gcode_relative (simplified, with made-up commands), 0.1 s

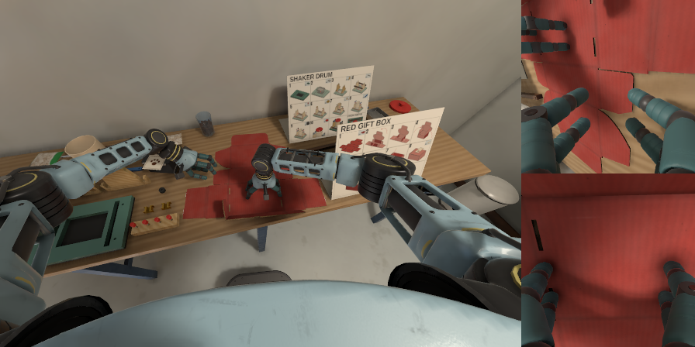R 456 -46 14, 0 0 -100, 0 100 0, 112, tips 18 -66 131, 19 66 131, -19 66 131, -19 -66 131. L 543 169 67, -2 -61 -79, 4 79 -61, 40, tips 19 28 131, 19 -28 131, -19 -28 131, -19 28 131. Base. Head -5 56. Camera 122 -5 649, 56 -5 -83, -9 -100 0

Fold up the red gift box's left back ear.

T1 G91 G1 X0.0 Y0.0 Z0.0 A0.0 B0.0 C0.0 S100.5
